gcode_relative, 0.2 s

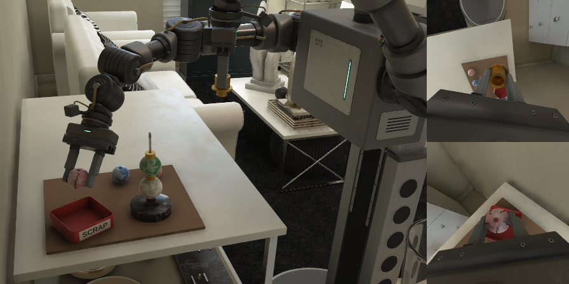R 775 23 933, 41 51 -75, 78 -62 0, 46. L 456 62 1153, 0 0 -100, 44 90 0, 33. Base. Camera 852 989 1483, -34 -83 -43, -93 36 4

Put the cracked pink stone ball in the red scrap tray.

T1 G91 G1 X1.5 Y0.0 Z-31.8 A0.0 B0.0 C0.0 S36.7
T2 G91 G1 X0.0 Y0.0 Z0.0 A0.0 B0.0 C0.0 S22.6
